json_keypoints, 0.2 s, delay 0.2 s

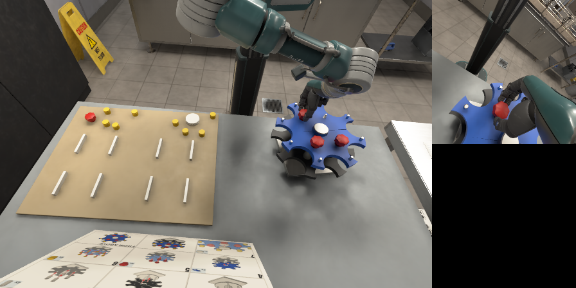R 406 5 155, 9 -3 -100, -94 32 -10, 28, tips 15 24 124, 24 66 126, 6 67 125, -10 41 65, -21 39 59. Base. Camera 808 -357 611, -58 13 -81, 17 98 4
{"arm": {"points": [395.6, 9.4, 274.3, 428.8, -2.3, 157.1, 384.0, 13.2, 152.6], "thumb": [14.7, 24.1, 124.4], "index": [23.6, 66.4, 125.6], "middle": [6.4, 67.0, 125.0], "ring": [-9.7, 40.7, 65.4], "little": [-21.4, 38.8, 59.0]}, "base": [0.0, 0.0, 0.000]}

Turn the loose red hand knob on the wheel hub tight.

{"arm": {"points": [398.9, 13.3, 273.6, 418.1, -4.6, 155.5, 395.6, 15.9, 152.7], "thumb": [20.7, 70.1, 101.4], "index": [20.7, 42.6, 116.1], "middle": [5.2, 45.9, 115.6], "ring": [-9.7, 40.7, 60.9], "little": [-19.9, 38.8, 55.0]}, "base": [-0.1, -0.1, 0.000]}
